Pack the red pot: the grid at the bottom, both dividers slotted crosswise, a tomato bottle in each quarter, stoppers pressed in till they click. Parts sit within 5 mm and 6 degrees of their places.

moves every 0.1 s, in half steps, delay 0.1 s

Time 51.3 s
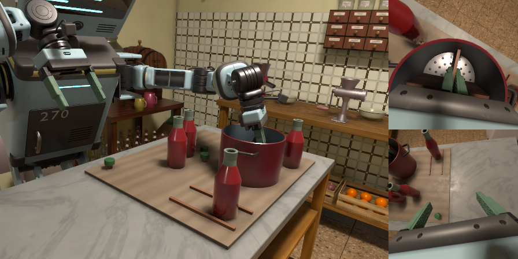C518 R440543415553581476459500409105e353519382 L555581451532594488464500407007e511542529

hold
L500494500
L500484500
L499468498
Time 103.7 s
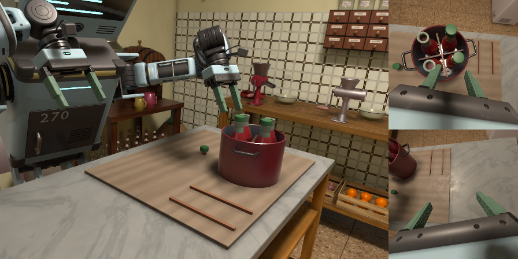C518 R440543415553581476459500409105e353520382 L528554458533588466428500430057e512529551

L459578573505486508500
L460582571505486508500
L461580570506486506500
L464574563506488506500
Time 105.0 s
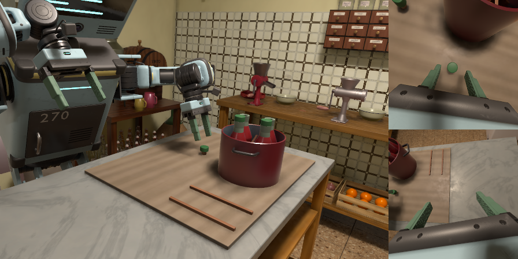C518 R440543415553581476459500409105e353520382 L511585487530593479443500418057e510541574

L505520497
L507534496
L508540495501500497500e502506499
L507534496
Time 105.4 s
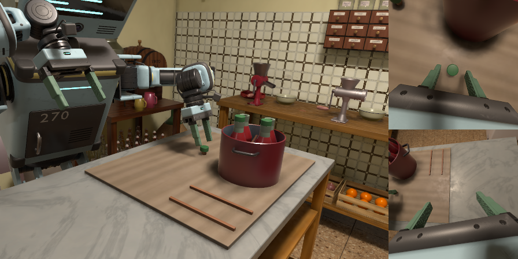C518 R440543415553581476459500409105e353520382 L512590487530593479443500418057e510542574

L505520497
hold
hold
L500500500498500501460
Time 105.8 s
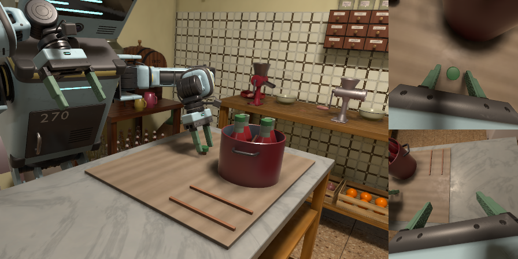C518 R440543415553581476459500409105e353520382 L513594486531593480443501418057e511543574

L500500500500500500460
L500500500500500500460
L500500500500500500461
L500500500
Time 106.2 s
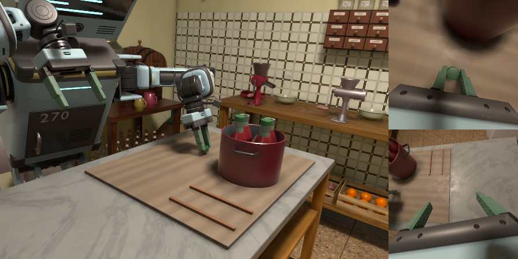C518 R440543415553581476459500409105e353520382 L513594486531593479443500418028e511543574

hold
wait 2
L500488500
L502474499
L509452492
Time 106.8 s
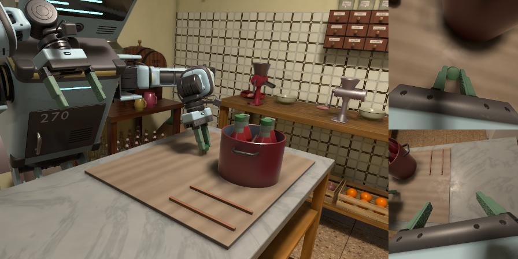C518 R440543415553581476459500409105e353520382 L513592486531593479443500418028e510543574

L519436485500502500500
L533422474500504500500
L542416466500504500500
L546412464500504500500e503462460
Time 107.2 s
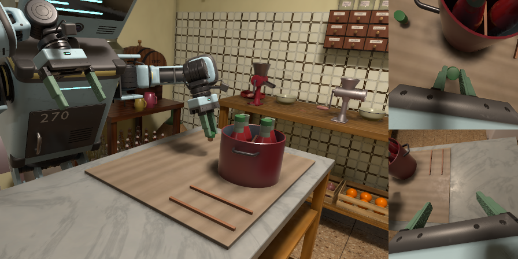C518 R440543415553581476459500409105e353520382 L519578482530593479441501419028e511539571

L546412464500504500500
L546412464500504500500
L547416465500504500500
L543424468
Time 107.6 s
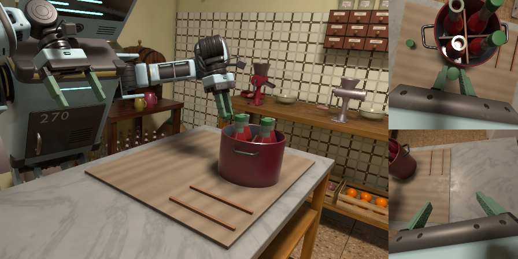C518 R440543415553581476459500409105e354520382 L529559474529593478439501421028e512531561

L535434473499502498500
L524454482499502498500
L516470488
L508488495
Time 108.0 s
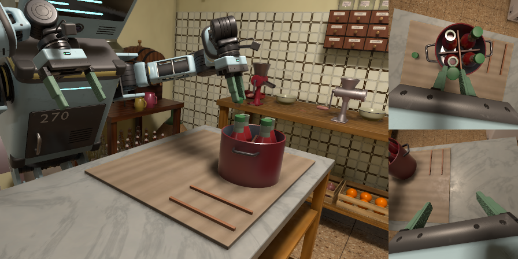C518 R440543415553581476459500409105e354520382 L536546469529593477438500422028e511526553

hold
L500500500
hold
L502500499
L508504495
